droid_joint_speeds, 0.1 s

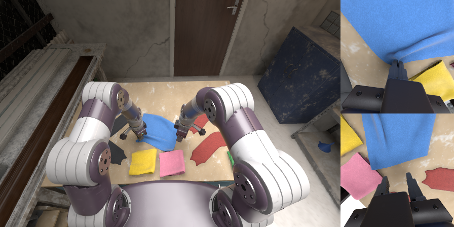R joints -18 11 54 85 12 26 -64, 407 -56 903, 4 11 -99, 94 -33 1, 45. L joints -3 25 47 86 -1 23 -45, 425 171 850, 0 1 -100, -76 -65 0, 4. Torso joints 727. Base. Head 0 52. Camera 18 0 1596, 62 0 -79, 0 -100 0

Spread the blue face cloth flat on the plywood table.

[0.11, -0.14, 0.09, 0.10, 0.32, -0.15, 0.06, 0.53, 0.00, 0.00, 0.00, 0.00, 0.00, 0.00, 0.00, 0.98, 0.000, 0.000, 0.000, 0.00, 0.00, 0.00]
